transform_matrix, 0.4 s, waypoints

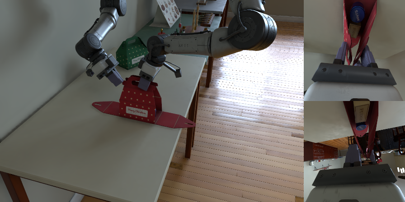R 189 -40 960, -9 65 -76, -99 -14 0, 0. L 142 56 953, 5 -34 -94, 99 14 0, 39. Base. Camera 934 506 1452, -74 -40 -54, -47 88 0
right matrix: 0.103 -0.990 -0.094 0.189 -0.749 -0.139 0.648 -0.040 -0.654 0.004 -0.756 0.960; gripper: 0.000
left matrix: -0.129 0.990 0.052 0.142 0.931 0.139 -0.337 0.056 -0.341 0.005 -0.940 0.953; gripper: 0.039
base: 0.000 0.000 0.000

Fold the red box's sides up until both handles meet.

right matrix: 0.091 -0.991 -0.097 0.171 -0.711 -0.133 0.691 -0.088 -0.697 0.006 -0.717 0.883
left matrix: -0.122 0.991 0.046 0.142 0.932 0.131 -0.338 0.056 -0.341 0.002 -0.940 0.953; gripper: 0.012
